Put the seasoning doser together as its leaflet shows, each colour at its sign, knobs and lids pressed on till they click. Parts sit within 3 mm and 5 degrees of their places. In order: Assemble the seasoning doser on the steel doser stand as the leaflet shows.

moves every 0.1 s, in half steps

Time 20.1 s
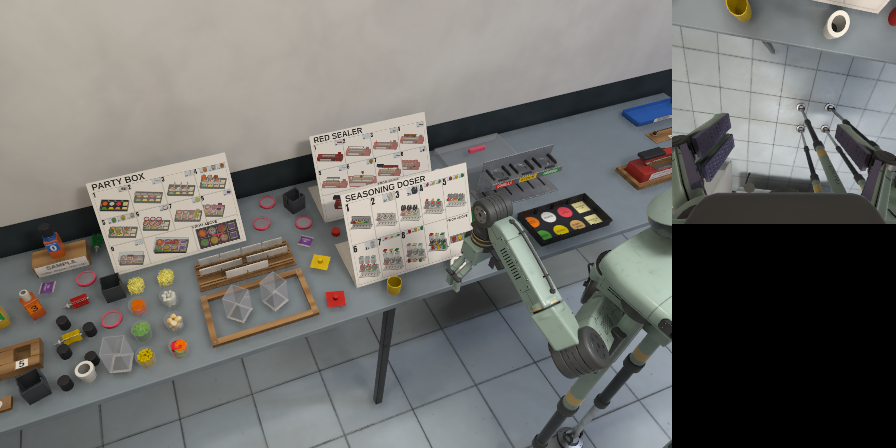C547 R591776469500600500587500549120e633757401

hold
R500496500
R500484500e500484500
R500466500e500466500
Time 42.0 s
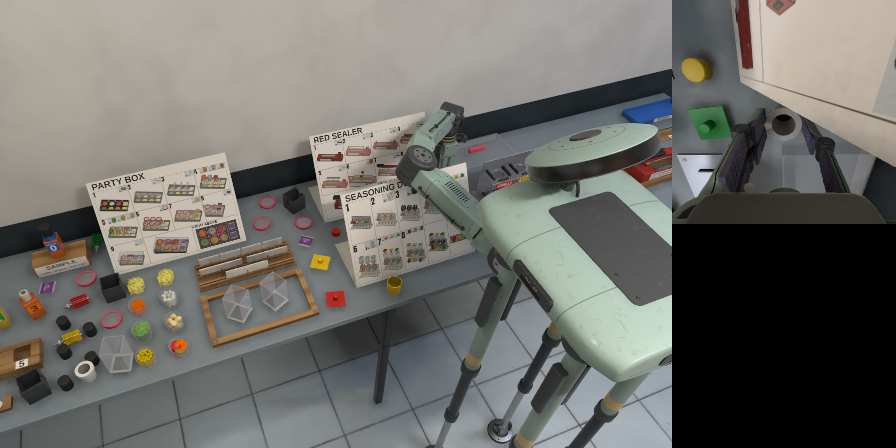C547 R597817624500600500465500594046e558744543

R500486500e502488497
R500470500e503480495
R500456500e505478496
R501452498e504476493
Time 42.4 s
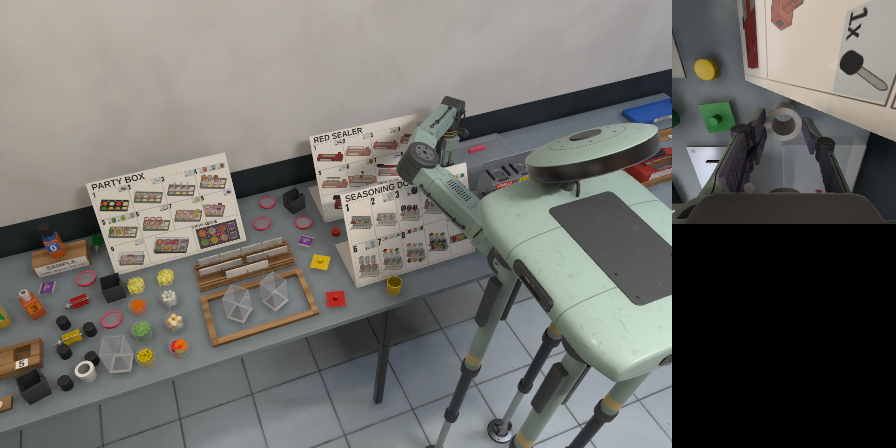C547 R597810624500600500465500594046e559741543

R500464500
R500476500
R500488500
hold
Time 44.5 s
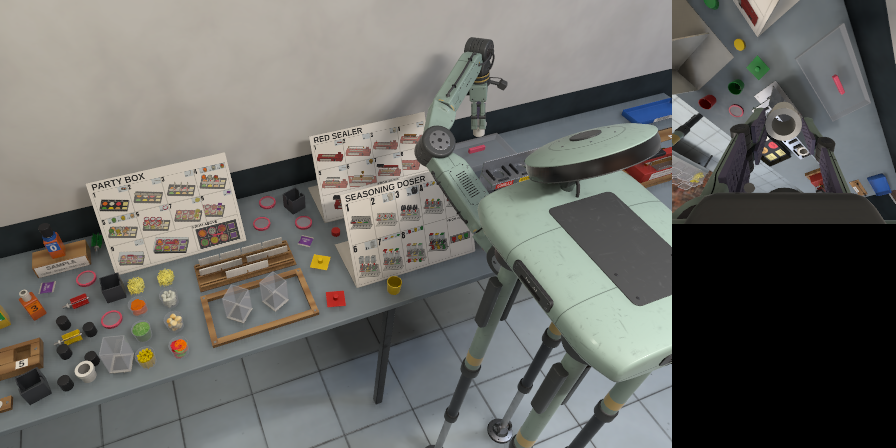C547 R620756617520598494528500596046e570729546

R534504483495536490500e511512516
R534512483495536490500
R534516483495538490500
R531522484494538491500e514512516
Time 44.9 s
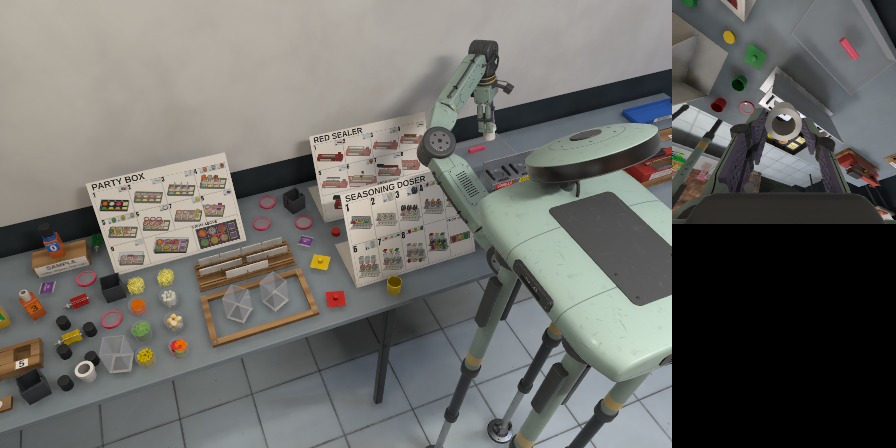C547 R628758614524596485553500585046e572733550

R529524483494536491500
R529528483493534493500
R529532483491536492500
R528536485491536492500
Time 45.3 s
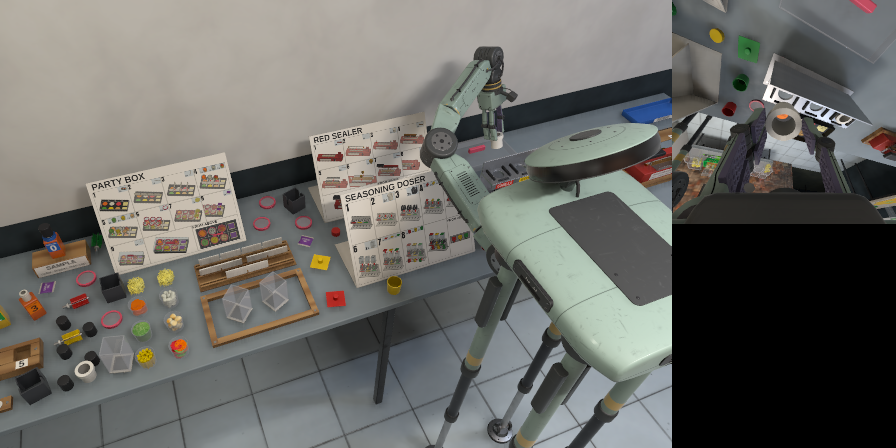C547 R634764610524593474573500568046e575737554

R529536483493538493500
R532536482493538496500e525516520
R534536483494536499500e529508518
R540536485496536500500e533502515
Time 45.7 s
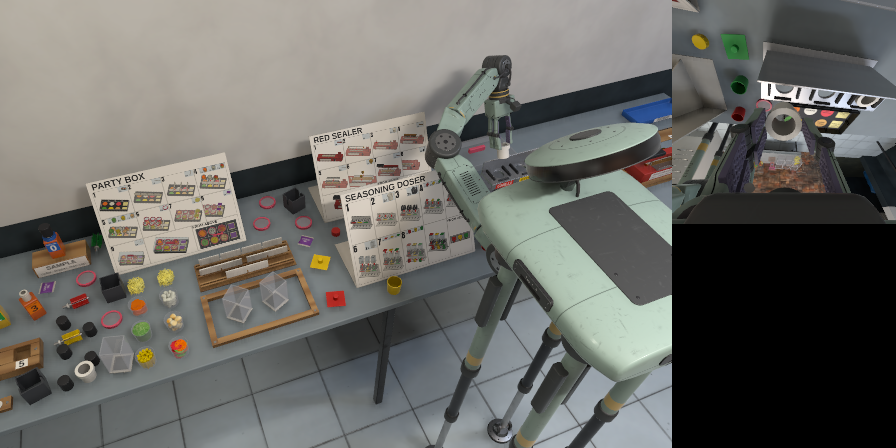C547 R641772607519591463589500546046e580741558

R546538486500538500500e535496515
R555532494511532502500e537490513
R564524499520524505500e536488510
R559508508526508507500e525480501
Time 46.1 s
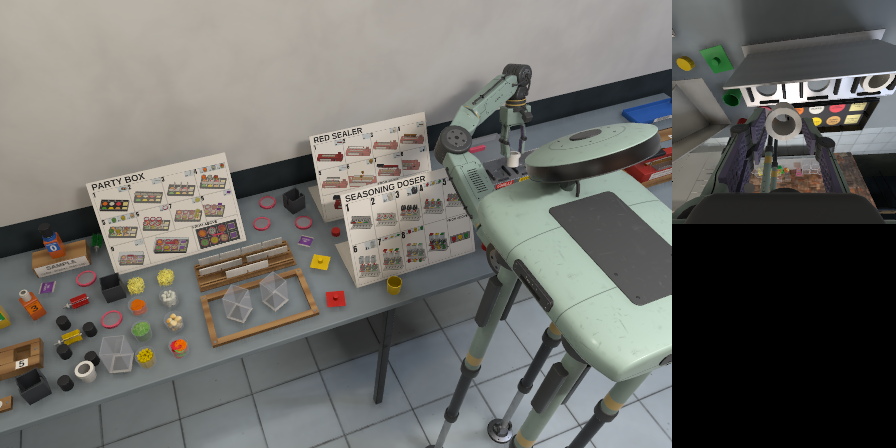C547 R652779606508593465597500523046e588740561

R549498516534494507500
R540496520535486508500
R536500518532484508500e508484495
R532514517529484506500e506492499
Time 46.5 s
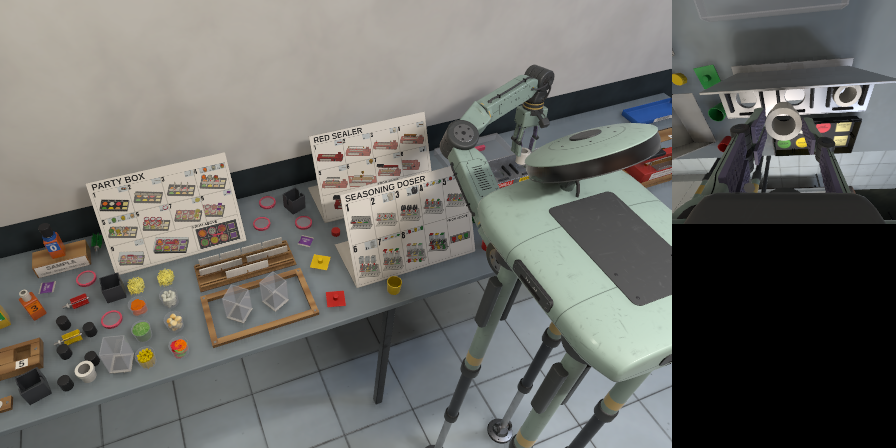C547 R662779609503599488595501530046e591735561

R527528514523488505500e503496499
R514534508514494504500
R507530504506498501500
R502518501
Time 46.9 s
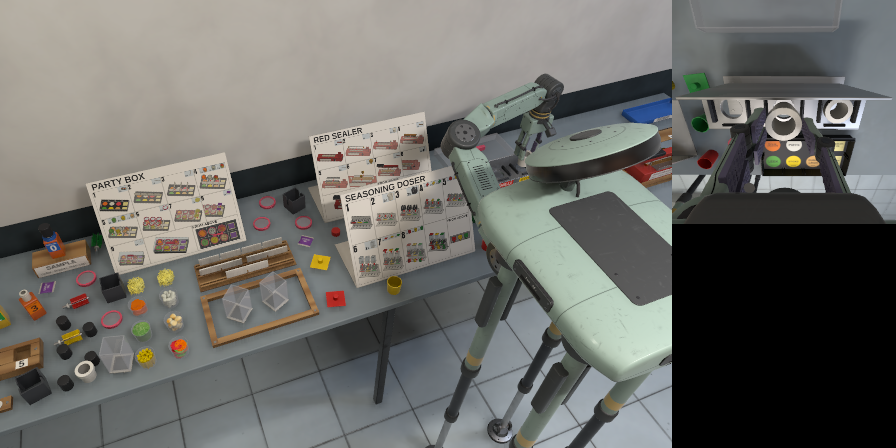C547 R665785611500600500594500535046e591736561

hold
hold
hold
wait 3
R500514500500500500490
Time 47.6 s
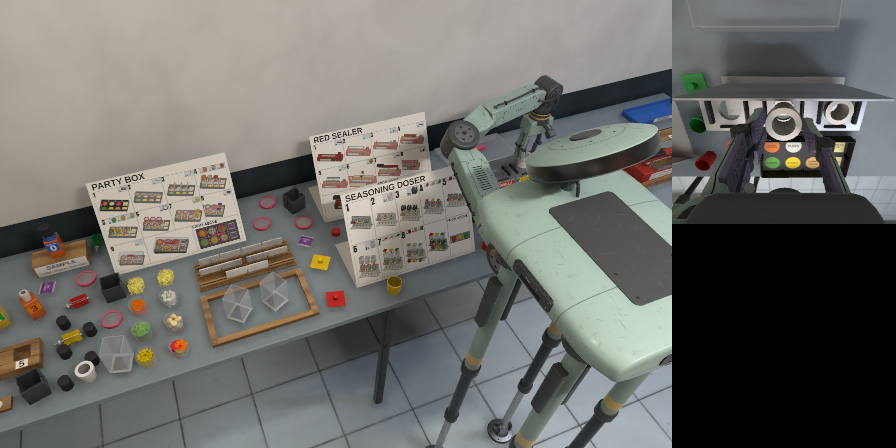C547 R665786611501600500593500535046e591736561

R500530500499500502490
R498536499499500502490
R500534500
R500530500e494508501
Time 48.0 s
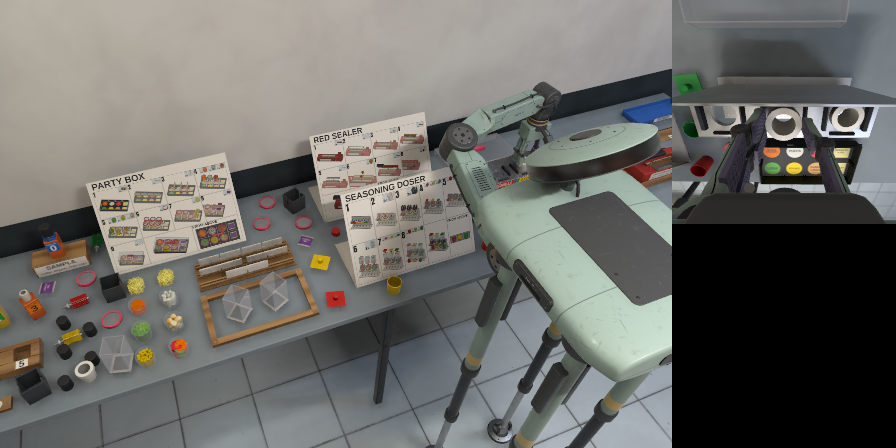C547 R665793611500600500594500535046e590739562

R500524500
R500514500
hold
hold
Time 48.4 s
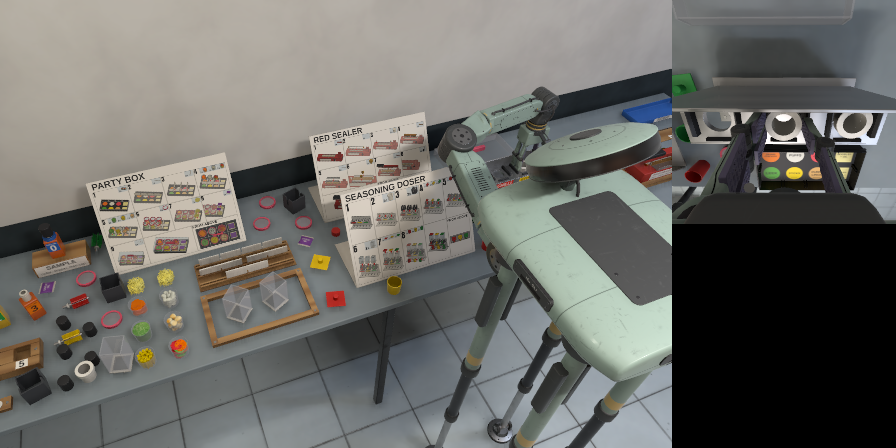C547 R665796611500600500593500536045e590740562

hold
R500500500502500501513
hold
R500500500500500500500
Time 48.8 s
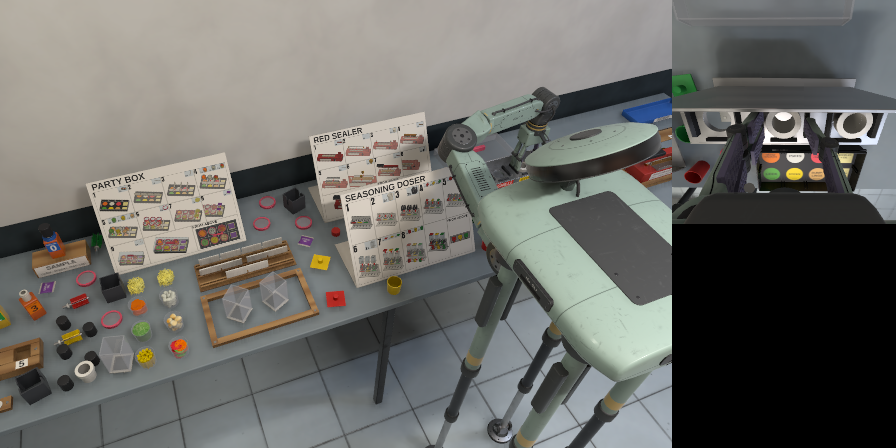C547 R665796611499600500593501536056e590740562

hold
hold
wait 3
R500482500500500500506
R498466496
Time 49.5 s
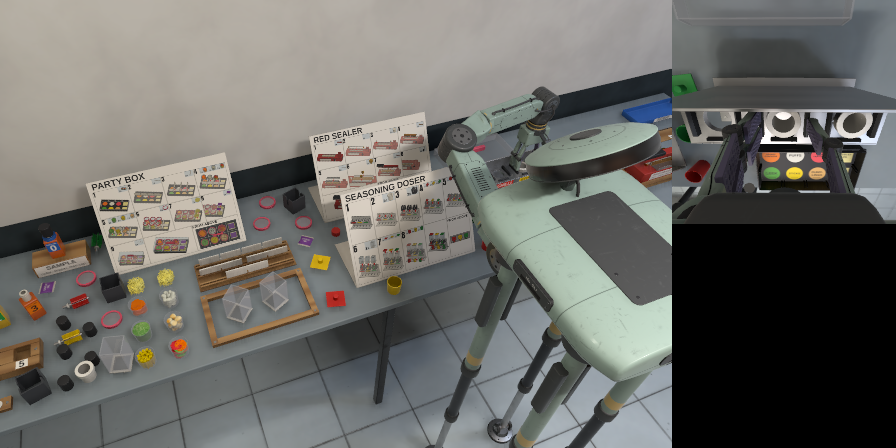C547 R665795611500600500593500536059e590740562

R485458482500498500500
R468458464500494500500
R452468445500492500500
R442476431498490499500e426500464
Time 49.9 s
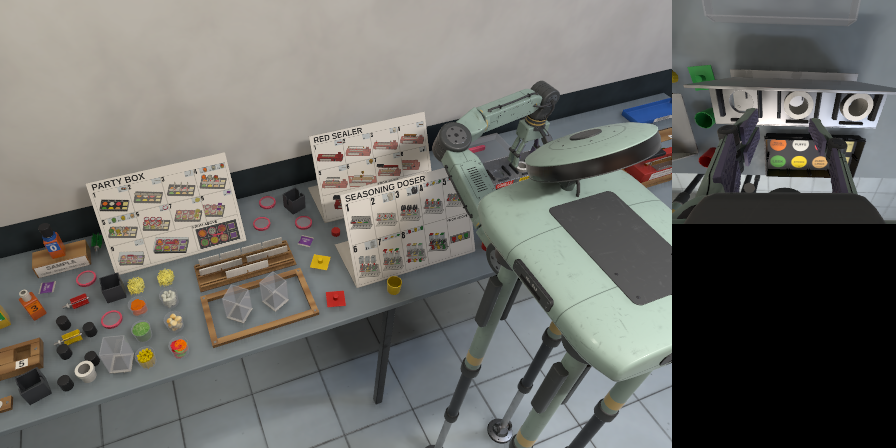C547 R659787604500600501592500539065e583735557

R436484425498488499500e422508459
R431488422497486501500
R433492421497488501500
R432494420497488501500
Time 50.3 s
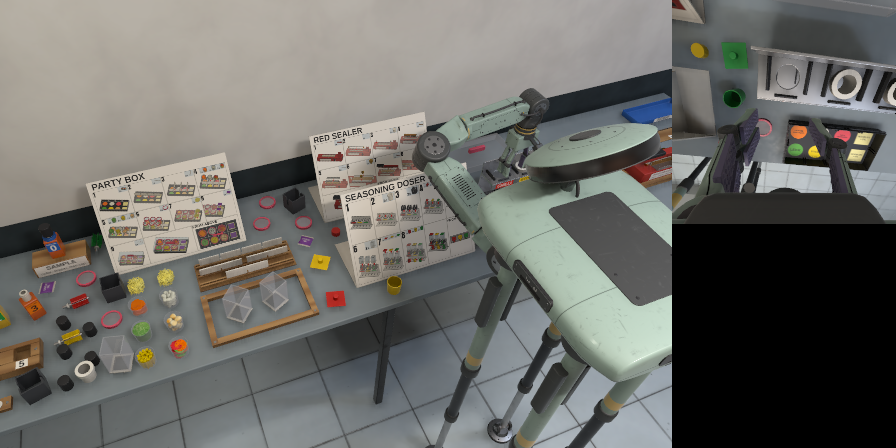C547 R646784588500600500588500547065e566736547

R432496420497488501500e428498434
R433496421496488500500e433498430
R433498421496488500500e434504424
R432500423497488501500e438510422
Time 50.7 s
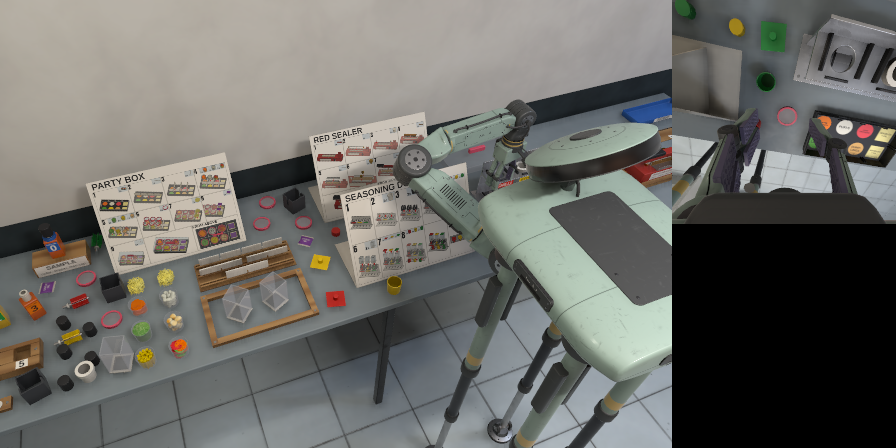C547 R632783571501600500584499554065e552736532

R438500429497488501500e446510424
R448500440497490501500
R462502455497492501500
R476502471
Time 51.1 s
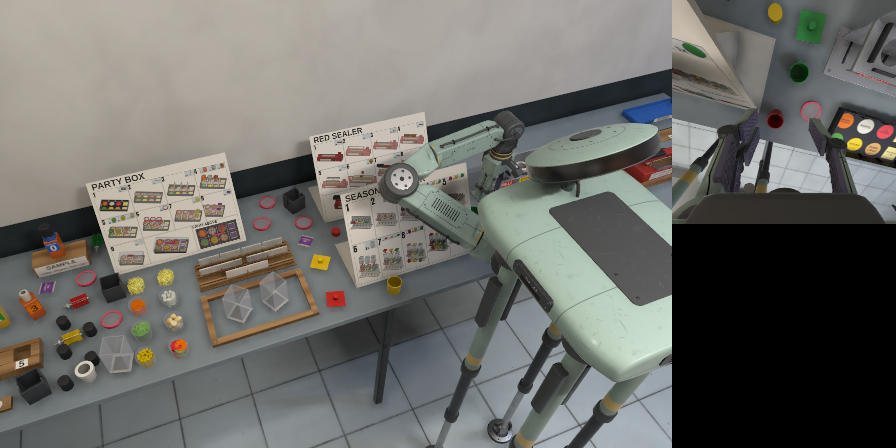C547 R621783558501600500580500560065e542738517

R490500486
hold
hold
hold
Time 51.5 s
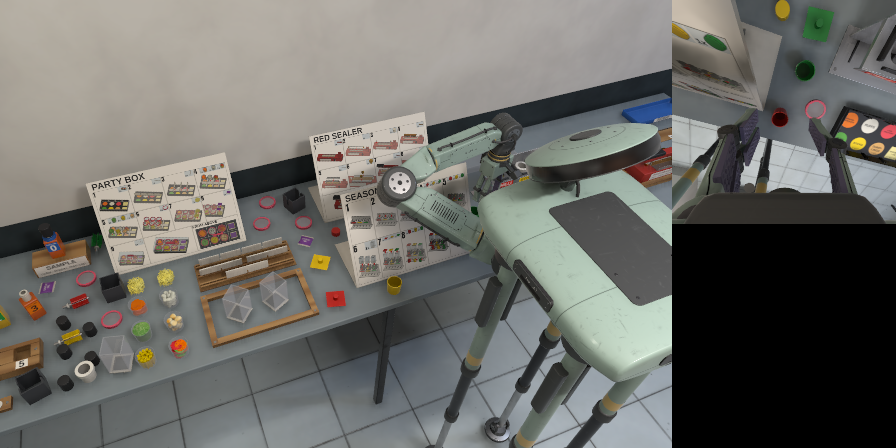C547 R620783556501600499579500561065e541739515

B500501500
B499505500
B499509500
B499512500
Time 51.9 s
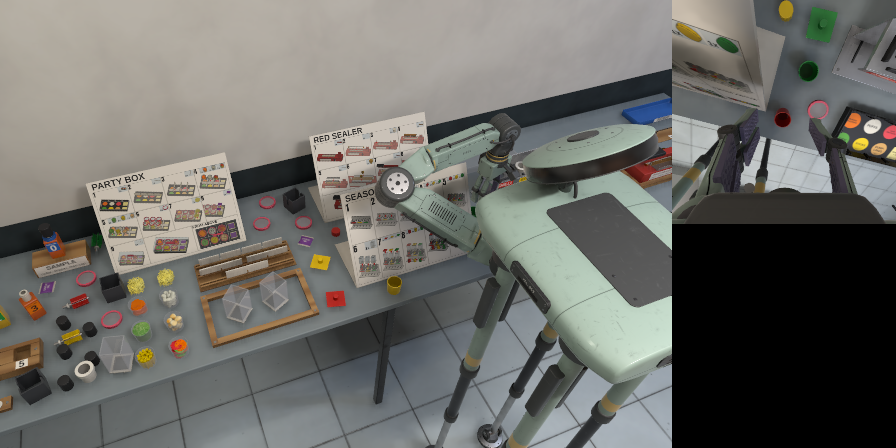C547 R618783555500600499579500561065e540739515

B498515500
B498519500
B498523500
B497525500
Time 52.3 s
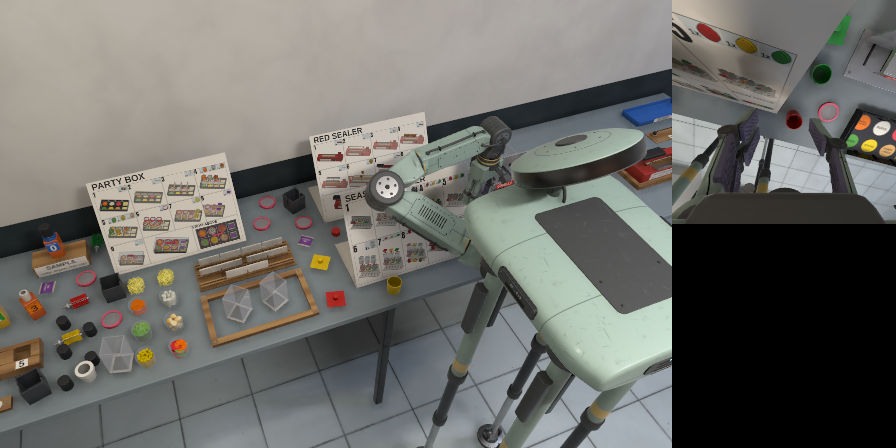C547 R610783551500600499579500561065e533739511

B497528500
B497531501
B497534501
B496536500
